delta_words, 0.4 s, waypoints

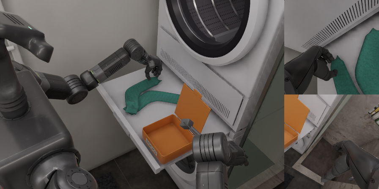R 240 733 445, 0 100 0, 82 0 57, 96, tips 15 -12 123, 21 106 124, 4 106 125, -13 107 122, -28 104 102. L 61 894 1037, 0 100 0, -79 -1 -62, 30, tips 15 -24 124, 21 -69 125, 4 -69 125, -13 -70 122, -27 -72 109. Base. Camera 932, 1 70 71, 100 -1 0

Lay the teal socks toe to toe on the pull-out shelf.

R right 0 L right 1 down 25 near 1 cw 1 close 1t500500500l500500500 B500500500
